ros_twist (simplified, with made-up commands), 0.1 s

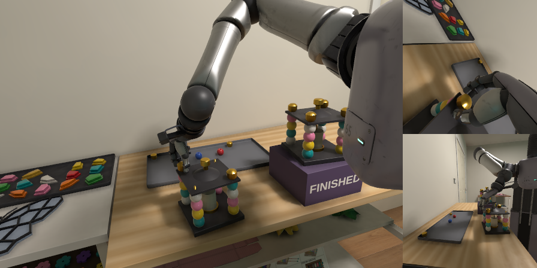R 438 -191 952, -1 1 -100, 68 -74 -1, 32, tips 13 16 105, 20 61 106, 6 61 105, -8 34 55. Base. Camera 255 316 1239, 22 -91 -36, -98 -20 -9

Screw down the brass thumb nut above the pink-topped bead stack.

twist: {linear: {x: -0.010, y: 0.002, z: 0.009}, angular: {x: 0.00, y: 0.02, z: 0.86}}
gripper: {position: 0.021}
thumb: {thumb_x: 0.000, thumb_y: 0.000, thumb_z: 0.000}
index: {index_x: 0.000, index_y: 0.000, index_z: 0.000}
middle: {middle_x: 0.000, middle_y: 0.031, middle_z: 0.001}
ring: {ring_x: 0.000, ring_y: 0.000, ring_z: 0.000}
cmd_vel: {linear: {x: 0.000, y: 0.000}, angular: {z: 0.00}}
